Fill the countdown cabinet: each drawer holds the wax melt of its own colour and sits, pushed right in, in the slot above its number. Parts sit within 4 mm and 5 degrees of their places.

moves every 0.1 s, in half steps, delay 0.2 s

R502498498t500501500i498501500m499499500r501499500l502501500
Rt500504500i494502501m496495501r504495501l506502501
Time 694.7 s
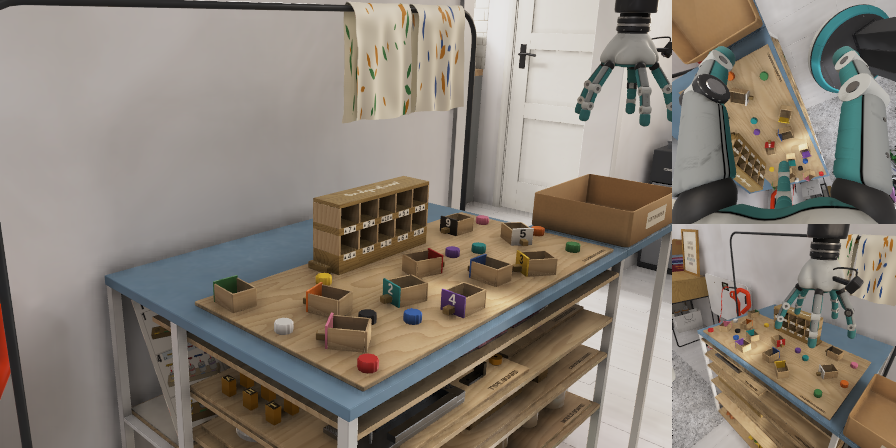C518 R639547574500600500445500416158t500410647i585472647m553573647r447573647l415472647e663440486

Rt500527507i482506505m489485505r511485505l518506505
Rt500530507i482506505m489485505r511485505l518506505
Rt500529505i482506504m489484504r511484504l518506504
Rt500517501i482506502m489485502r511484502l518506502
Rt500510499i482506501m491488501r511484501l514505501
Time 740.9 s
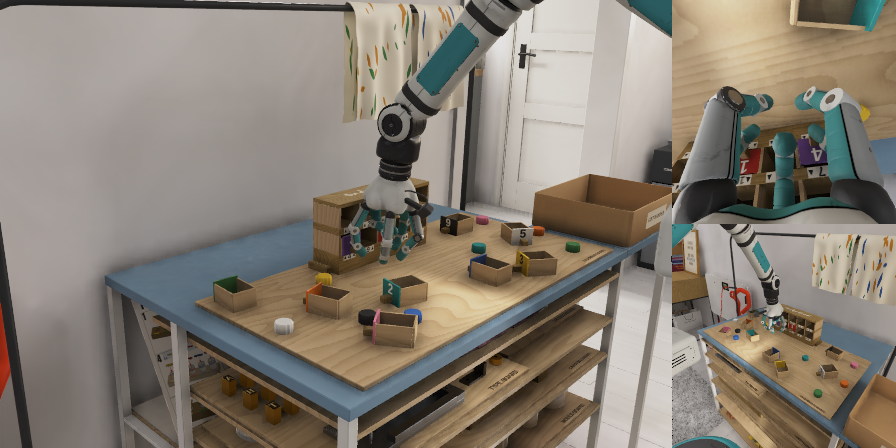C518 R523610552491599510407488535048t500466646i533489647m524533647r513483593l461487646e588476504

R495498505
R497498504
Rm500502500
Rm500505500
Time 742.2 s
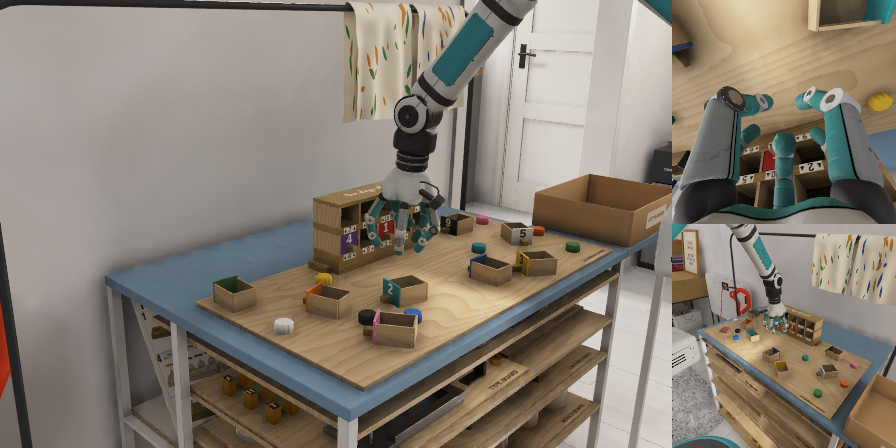C518 R534607556494599510416489553051t500466646i533489647m524537647r513483593l461487646e592472505

R602498570492566497500
R602498570492564497500
R600496568494562499500
R589498560494556499500
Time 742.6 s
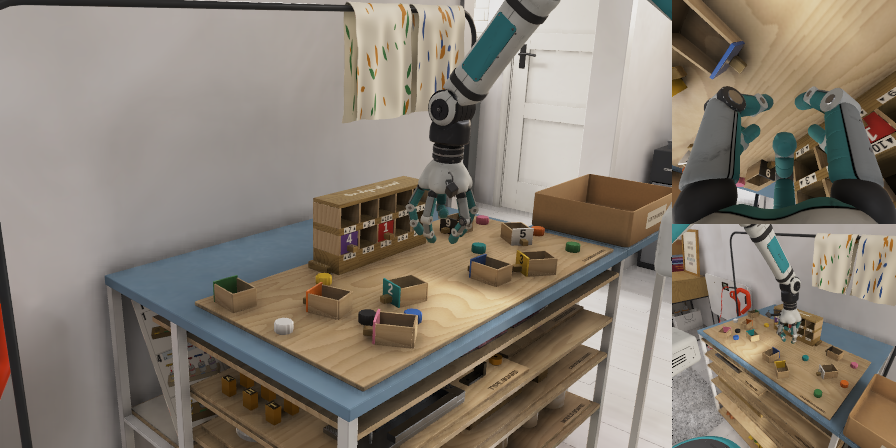C518 R556607572499600505451495587049t500466646i533489647m524534647r513483593l461487646e601471513

R574498550494546499500
R551498537498534500500
R535498523498522500500
R517498510500510500500
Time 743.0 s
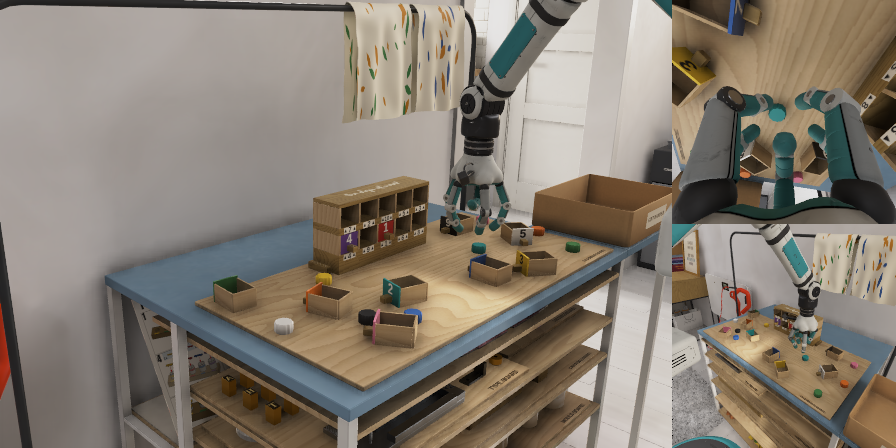C518 R575607585500600500490500600048t500466646i533489647m524533647r513483593l461487646e611472522

R506498503
hold
R500498498500500500500
R500500498
R502512498
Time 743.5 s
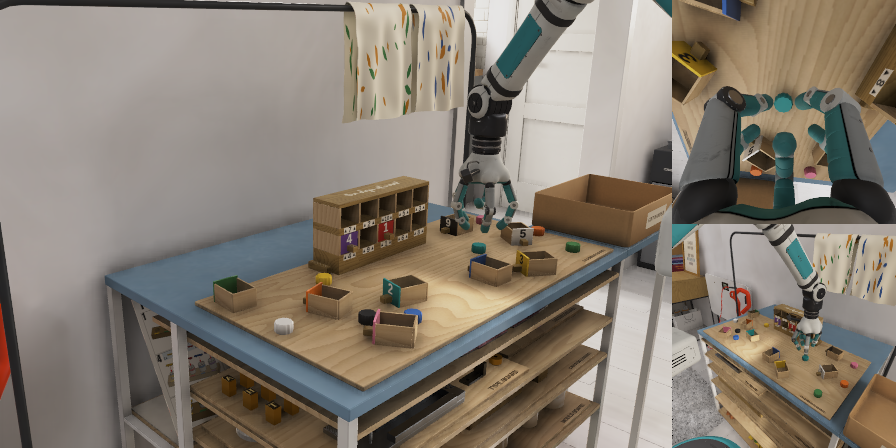C518 R577607587500600500495500600048t500466646i533489647m524533647r513483593l461487646e612473523

R502528498
R500540498
R500544498
R502540498
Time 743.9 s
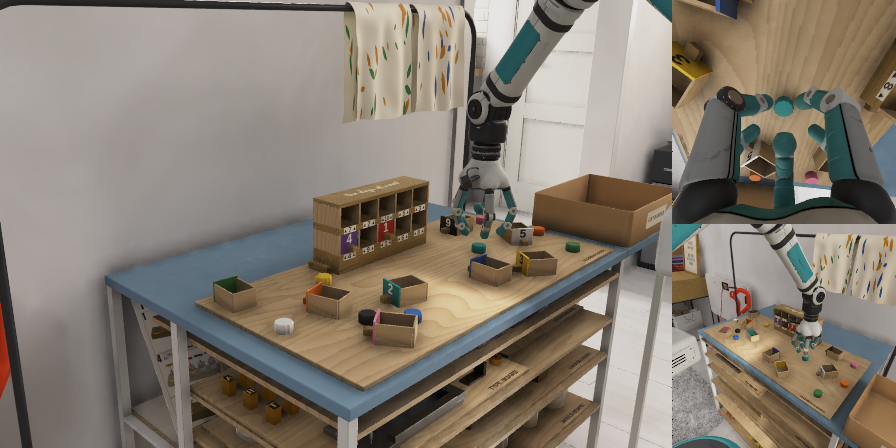C518 R577611587500600500495500600048t500466646i533489647m524533647r513483593l461487646e612475524

R502530498
R502514498
hold
hold
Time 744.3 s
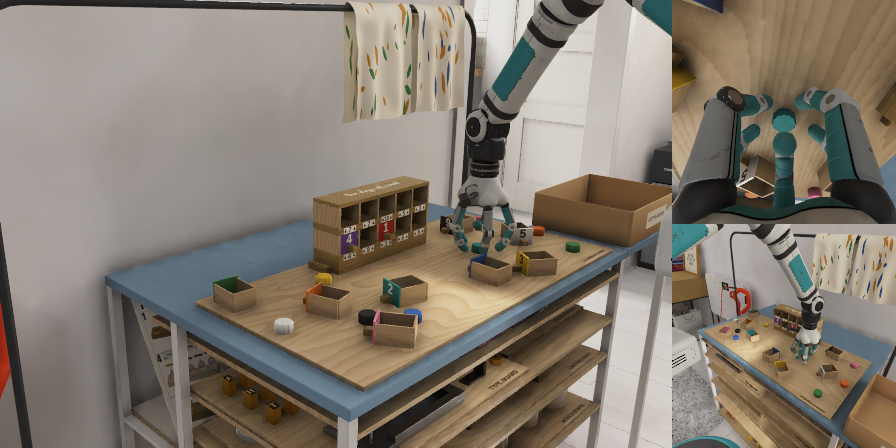C518 R577619587500600500495500600048t500466646i533489647m524533647r513483593l461487646e610480527

R500498498
hold
hold
R500498498
hold
R500498498
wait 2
Rt500514500i493503501m496494502l507502502
hold
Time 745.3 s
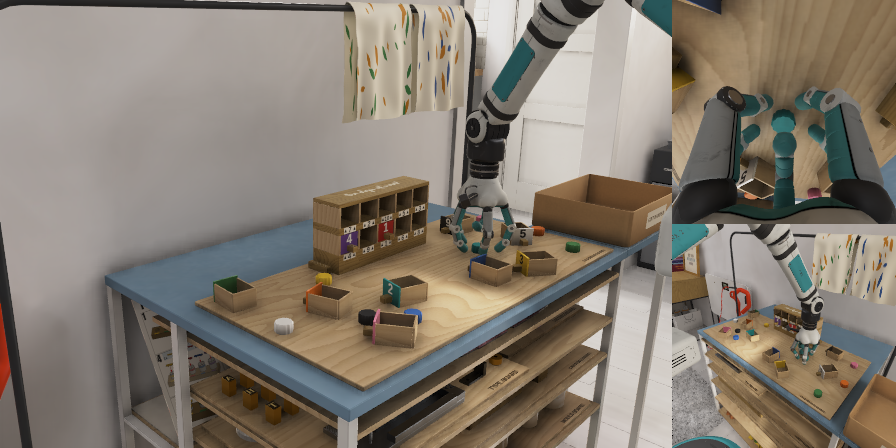C518 R577619586500600500495500600048t500466646i533489647m524533647r513483593l461487646e609480527

Ri492503501m496494502l507502502
Ri491503499m495493500l508503501
Rm494492499l509503500
Ri495501499m493491498l511504498
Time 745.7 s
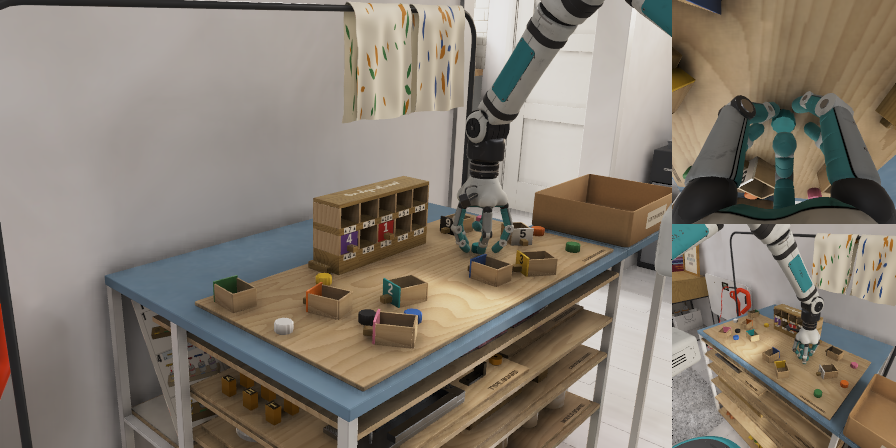C518 R577619586500600500495500600036t500479647i527492648m521528649r513483593l467489649e609480527

Rm493491498l511504497
hold
Rm497496499
Rm496494498l506502498
